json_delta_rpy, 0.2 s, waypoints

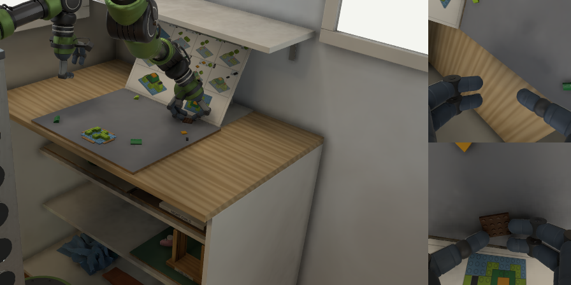R 612 -32 12, 22 14 -97, -40 91 4, 19, tips 0 -20 129, 12 18 131, -12 15 130. L 401 250 142, 46 21 -86, -78 -37 -50, 38, tips 0 28 130, 12 -27 131, -12 -26 131. Base. Camera -642 -1063 779, 71 53 -46, 62 -78 8

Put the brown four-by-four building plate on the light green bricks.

{"right": {"position": {"x": -3.5, "y": 2.0, "z": 13.4}, "rotation": {"roll": 0.0, "pitch": -0.2, "yaw": 0.5}, "grip": 0.12, "thumb": {"thumb_x": 0.0, "thumb_y": 2.1, "thumb_z": -1.0}, "index": {"index_x": 0.0, "index_y": -2.7, "index_z": -1.1}, "middle": {"middle_x": 0.0, "middle_y": 0.5, "middle_z": -0.1}}, "left": {"position": {"x": -0.1, "y": 0.0, "z": 0.1}, "thumb": {"thumb_x": 0.0, "thumb_y": 0.4, "thumb_z": -0.1}, "index": {"index_x": 0.0, "index_y": -0.4, "index_z": 0.2}, "middle": {"middle_x": 0.0, "middle_y": -0.3, "middle_z": 0.1}}}
